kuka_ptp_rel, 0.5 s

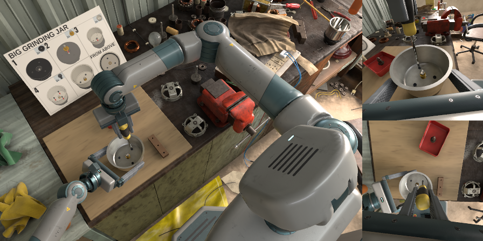R joints 88 11 -85 97 -91 94 -82, 555 49 211, 0 1 -100, -20 -98 -1, 32. L joints 55 52 -84 110 -72 26 -54, 541 77 69, 15 -85 -50, -98 -17 0, 121. Torso joints 699. Base. Camera 109 201 1080, 35 -33 -88, -68 -73 0

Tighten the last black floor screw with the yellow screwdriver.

R: PTP_REL {A1 -0.49, A2 -0.34, A3 -0.83, A4 -0.37, A5 -0.58, A6 -0.48, A7 -33.55}
R: GRIP(0.0)
L: GRIP(112.0)
